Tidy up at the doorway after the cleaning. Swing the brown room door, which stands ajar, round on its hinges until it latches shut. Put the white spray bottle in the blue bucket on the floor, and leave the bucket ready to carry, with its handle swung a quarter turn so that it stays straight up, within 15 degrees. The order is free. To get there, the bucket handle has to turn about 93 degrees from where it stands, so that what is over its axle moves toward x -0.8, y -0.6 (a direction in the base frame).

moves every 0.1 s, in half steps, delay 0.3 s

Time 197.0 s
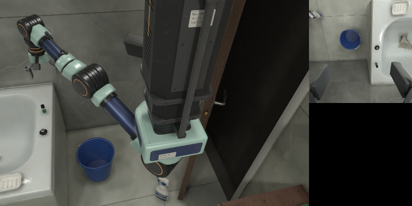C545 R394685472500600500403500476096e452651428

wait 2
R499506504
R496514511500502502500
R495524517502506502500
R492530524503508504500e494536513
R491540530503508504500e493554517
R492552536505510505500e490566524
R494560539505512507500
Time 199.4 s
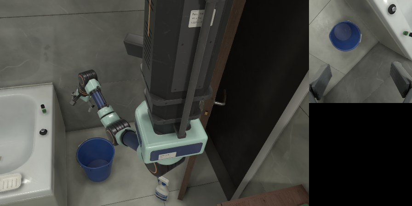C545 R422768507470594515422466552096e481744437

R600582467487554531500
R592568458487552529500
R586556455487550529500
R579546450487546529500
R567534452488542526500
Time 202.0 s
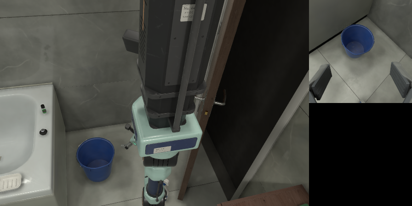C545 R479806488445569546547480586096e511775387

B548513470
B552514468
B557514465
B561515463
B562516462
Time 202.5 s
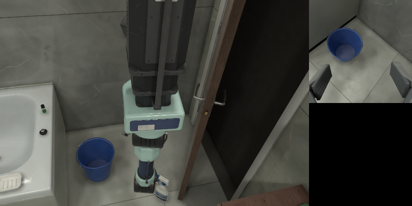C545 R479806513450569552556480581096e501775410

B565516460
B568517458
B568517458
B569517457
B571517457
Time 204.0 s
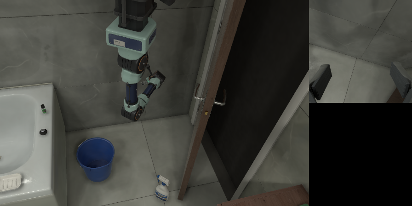C545 R512806623478569569586480547096e485775521

B543511473
B540511476
B534510479
B529508482
B522506486
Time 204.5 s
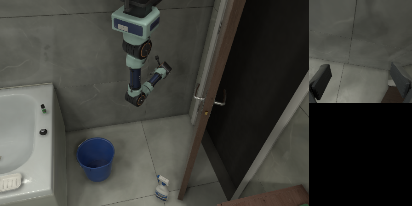C545 R528806647487569571591480536096e489775548

B517505490
B511503493
B505501497
hold
hold
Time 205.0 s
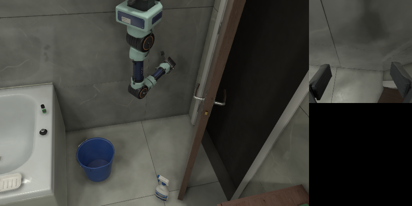C545 R536806658491569572593480531096e491775559

R504498485500506500460
R509498466500514502460
R512498441503524504460
R520494424503534504460
R523494405503542504460
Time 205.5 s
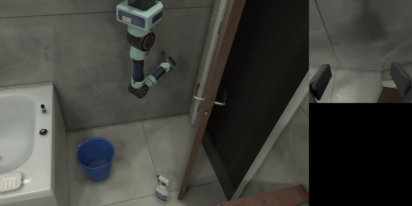C545 R537806656493569572594480528094e489775557

R527492392505548503460
R528492386505550503460
R531492381505552503463
R531494383505552503500
R529494382505552503500
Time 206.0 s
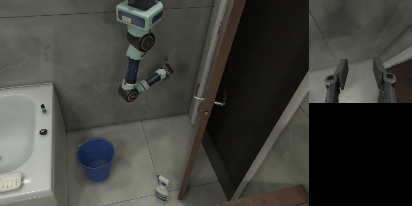C545 R543804631516567573598484492029e469771545

R529492382504552501500
R529492382504552501500
R531492379504552501500
R531492383504550501500
R531492381506552499500
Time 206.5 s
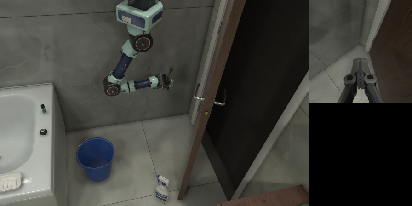C545 R552802599546564561584489447000e447763559

R529494380506552499500
R528494376504552501500
R528492378504552499500
R528492378504552499500
R527494382504550499500
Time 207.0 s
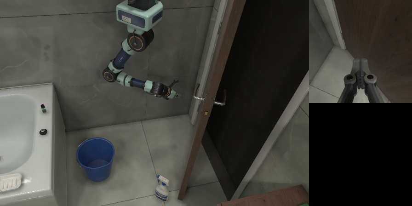C545 R560799567570561538551494414000e455763585

R523494393504544497500
R517494410504538497500
R513496435502528500500
R511496458500518500500
R507498479500510500500
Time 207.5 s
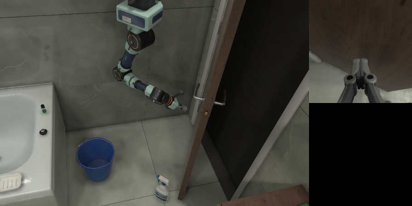C545 R567797537580559508510499401000e468768587

hold
R500500498
hold
R502500500
R516498497
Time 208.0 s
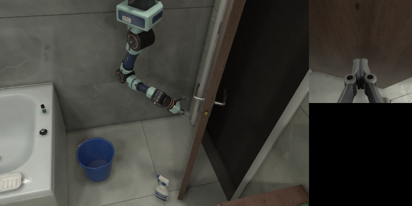C545 R569797529581559499499500400000e469769585

R531498493
R543496489
R547496488
R551496488
R555498487
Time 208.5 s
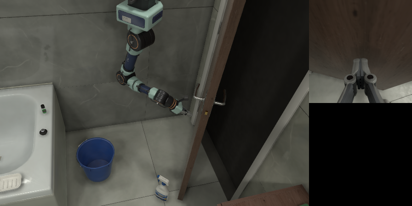C545 R574796528581559499499500400000e472771580

R562498484500498498500
R574498480499494496500
R582498480500492498500
R580498481500492498500
R578500483500492498500
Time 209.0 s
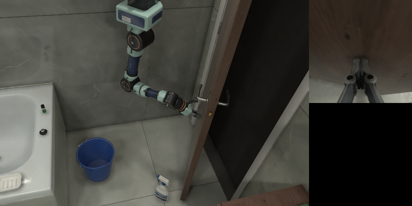C545 R591796524581558501501500400000e482774568

R577500485500492498500
R575500489500492498500
R578498491500492498500
R574498494500494498500
R572500496502494498500
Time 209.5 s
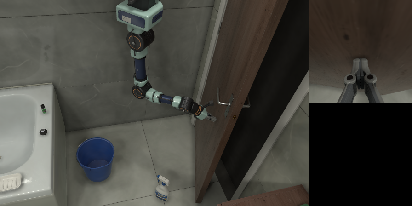C545 R613796520582557507508500400000e501775556

R566500497502494498500
R560500498500494498500
R561500500500494498500
R561500502500494498500
R560500504500494498500
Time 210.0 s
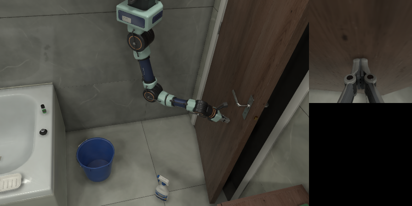C545 R632796519583555512515500401000e517771548

R560500504500494498500
R554498505
R549498504500496500500
R541500505500496500500
R535500504
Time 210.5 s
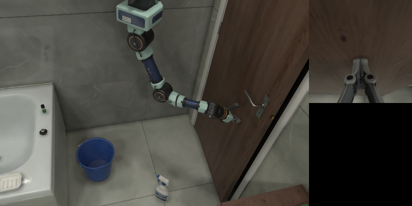C545 R648795520583554517520500402000e531765543

R527502506500498500500
R523500504
R523500504500498498500
R531500505
R537500506
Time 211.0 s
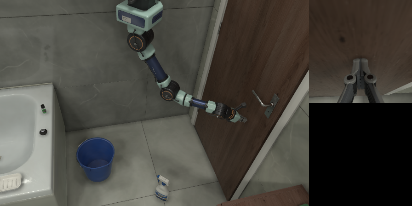C545 R656796521582554519522500403000e539759541

R534498507500498500500
R523498504
R504504501500500500500
hold
hold
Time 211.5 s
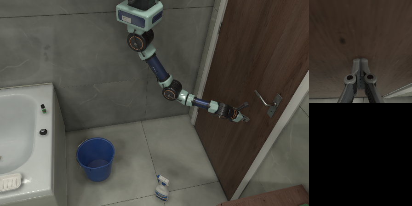C545 R660795522583553520524500403000e542757540

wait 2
R502500502
hold
R494500499500500500540
R479500495500500500540
R456502493500500500540
R438504494500498500540
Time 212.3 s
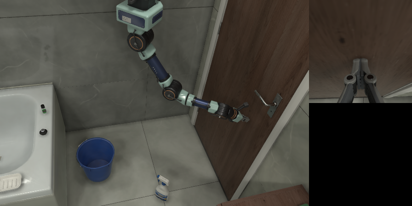C545 R659795522583553520524500403000e541758540

R429514510500496500540
R429530538500490502531
R430546568500484502500
R437552584500480500500
R436556592500478502500
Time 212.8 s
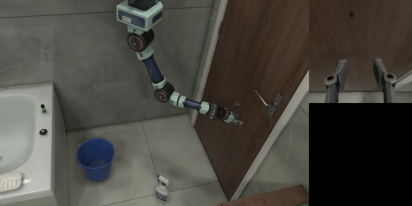C545 R643798524581553523527500404059e527767544

R436556592500478502500
R436554590500478502500
R436554592500478502500
R436556592500478502500
R438554589500480502500
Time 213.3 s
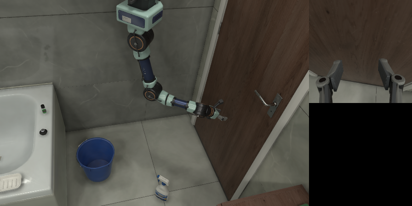C545 R625813548575555537545500411062e511773554

R438554587500480502500
R438554587500478502500
R436554590500478502500
R434556592498478502500
R439550583498480502500
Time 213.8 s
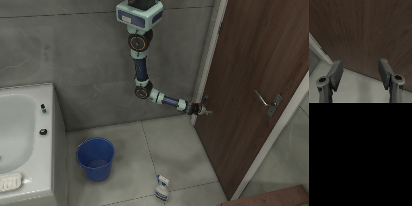C545 R608828573565556551561500421062e498775560

R445546574500482500500
R454540564500484500500
R469526546500488502500
R480516528
R490508512
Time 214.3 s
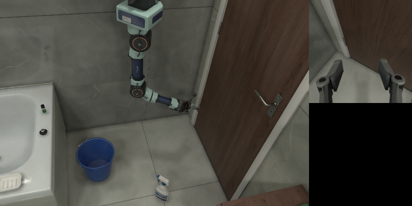C545 R592841594555557560574500433062e491775561

R498502502500498500500
hold
hold
B500500499
B500501495
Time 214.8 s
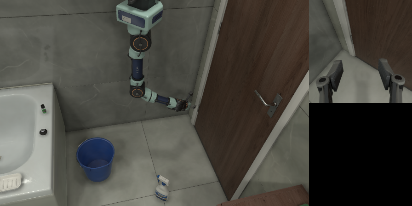C545 R589843598553558562576500435062e490775561

B500502489
B501503482
B502503475
B502504468
B502505462
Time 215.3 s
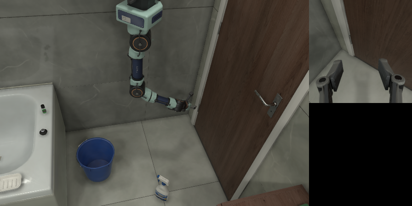C545 R590843595555558561574500433062e490775561

B502506457
B503507451
B503508446
B504508440
B504508436
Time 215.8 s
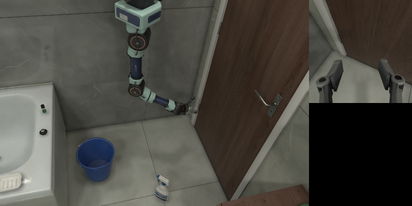C545 R592843583563558552564500423062e488775564

B504509432
B504510428
B505510426
B505510423
B505511421
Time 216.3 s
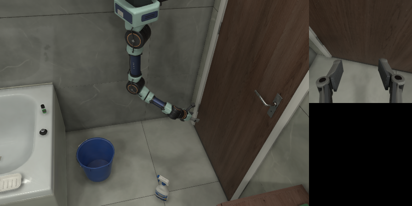C545 R592843562574558535542500409062e486775570

B505511418
B505511417
B505511415
B505511416
B505512415
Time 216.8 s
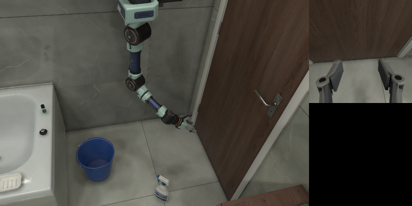C545 R584843538581558511513500401062e486775577

B505512417
B505511419
B505510421
B505510423
B505510427
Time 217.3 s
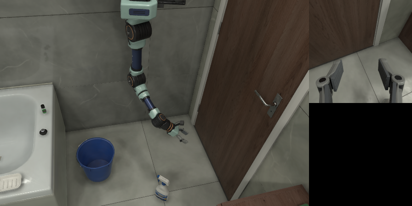C545 R569843516580558485481500402062e488775584

B505510430
B504509435
B503508439
B503507443
B503507449
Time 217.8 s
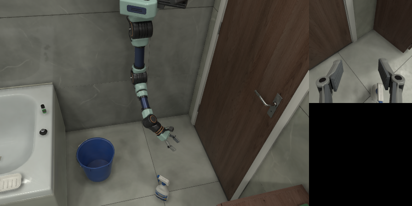C545 R551843502573558463455500411062e492775589

B503506454
B502506459
B502505466
B502504473
B501503479
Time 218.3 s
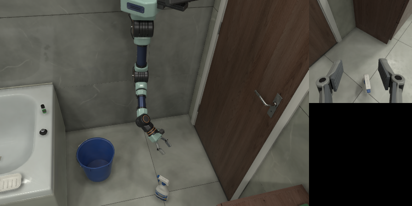C545 R537843495565558450439500421062e495775592

B501502485
B500501492
hold
hold
hold
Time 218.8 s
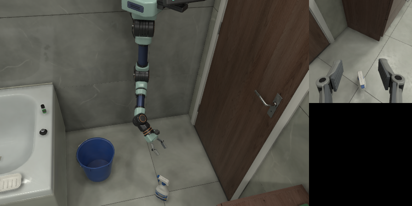C545 R531843493561558446433500426062e496775593

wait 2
R500504500
R500512500e500512500
R500522500e500524502
R500532500e500534502
R500540500e500540500
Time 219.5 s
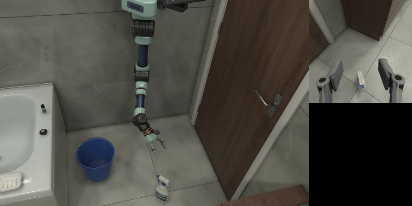C545 R531844493561558446433500426062e496776593

R500546500e500542498
R500552500e499542496
R500548500e499542496
R500540500e500540500
R500540500e500540500
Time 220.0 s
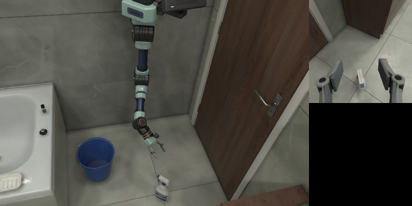C545 R531855493561558446433500426062e496787592

R500540500e500540500
R500540500e500542500
R500540500e500540500
R500540500e500540500
R500538500e500540502
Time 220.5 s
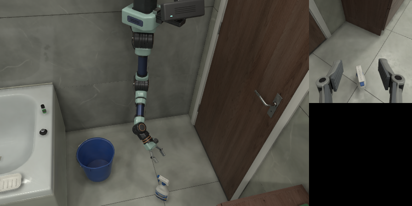C545 R531867493561558446433500426062e496798592

R500540500e500540500
R500538500e500540500
R500540500e500542500
R500542500e500542500
R500544500e500542500
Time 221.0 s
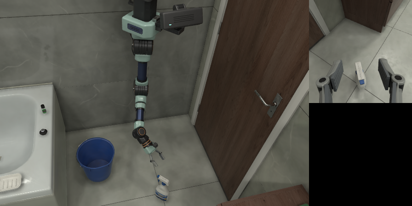C545 R531878493561558446433500426062e496809592

R500540500e500542500
R500540500e500542502
R500540500e500542502
R500542500e500540500
R500540500e500540500
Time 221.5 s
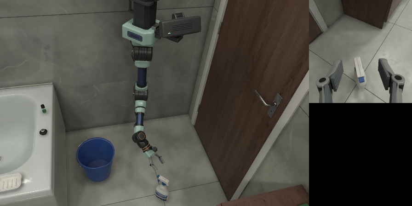C545 R531889493561558446433500426062e496821592

R500542500e500542500
R500540500e500542502
R500534500e501542504
R500524500e501536506
R500514500e501520504
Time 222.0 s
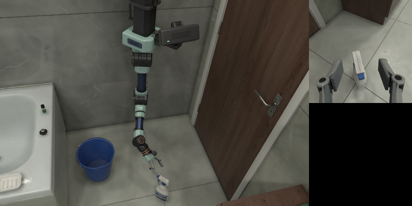C545 R531901493561558446433500426062e496832592

hold
hold
R506510497500494500500
R511522492500486500500
R518532485500478500500
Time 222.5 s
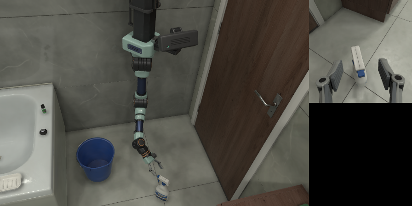C545 R531905493561558446433500426062e496837593

R523540482500476500500
R526540484500482500500
R524538486500488500500
R522536488
R518534489
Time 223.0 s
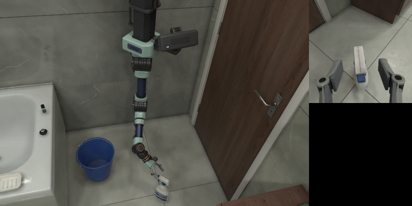C545 R535913490569557455446500416062e496836577

R517530491
R515524491
R507514495
R502506498
hold
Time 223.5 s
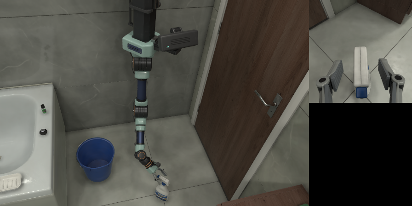C545 R541922487570557458449500414062e498832563

hold
hold
hold
R500500500500500500460
R500500500500500500460
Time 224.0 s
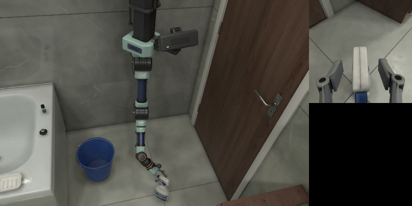C545 R542923487570557458449500414062e498832561

R500500500500500500460
R500500500500500500464
hold
hold
hold
R500500500
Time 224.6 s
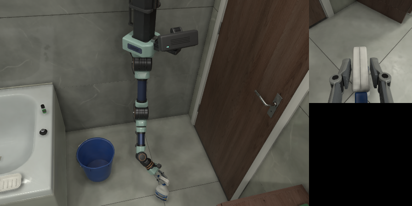C545 R542923487570557458449500414024e498832561

R500500500500500500492
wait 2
R502482500
R500462500
R494438501498502498500
R487422504495506495500
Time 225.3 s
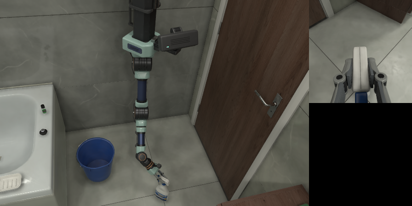C545 R542922487570558459449500414024e498833564

R469420511495512495500
R454420518495518495500
R439426524495524495500
R428428528495530495500
R424432529495532497500
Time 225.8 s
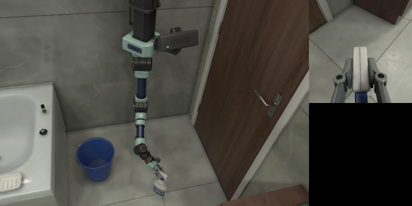C545 R535904490565560453442500419024e496837586

R425434527495530497500
R423430527495530497500
R422432529493530497500
R422434529493530497500
R423434527495532497500
